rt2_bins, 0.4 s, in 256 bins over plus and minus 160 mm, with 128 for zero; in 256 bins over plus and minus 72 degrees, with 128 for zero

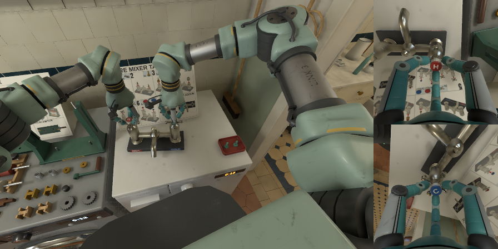R 524 -147 1023, 0 0 -100, 97 -25 0, 30, tips 0 -23 146, 20 11 147, -20 11 147. L 585 22 1022, 0 0 -100, -19 98 0, 30, tips 0 23 147, 20 -11 147, -21 -11 147. Base. Head -22 49. Camera 100 -31 1483, 61 -25 -75, -38 -93 0

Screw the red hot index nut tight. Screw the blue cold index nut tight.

0 128 128 128 128 128 126 241 128 133 128 123 125 128 133 125 128 128 128 128 128 128 126 241 128 124 128 124 131 128 133 131 127 128 128 128 128 128
